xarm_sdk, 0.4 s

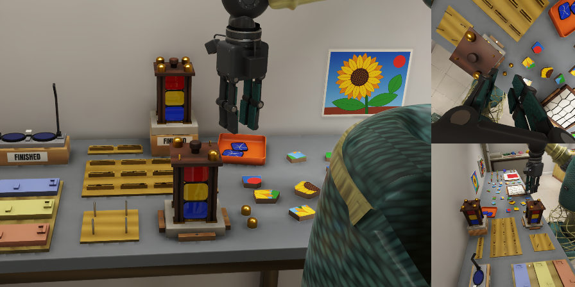R 558 144 1018, 0 0 -100, 35 -94 0, 32. Base. Camera -481 383 1426, 90 -17 -40, -17 -98 3
arm.set_servo_cartesian([557.8, 143.6, 1017.7, -179.7, 0.1, 20.5])
arm.set_gripper_position(242)
base.move(0.0, 0.0, 0.0)

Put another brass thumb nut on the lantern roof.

arm.set_servo_cartesian([571.4, 124.5, 988.9, -179.7, 0.1, 67.9])
base.move(0.1, 0.0, 0.0)
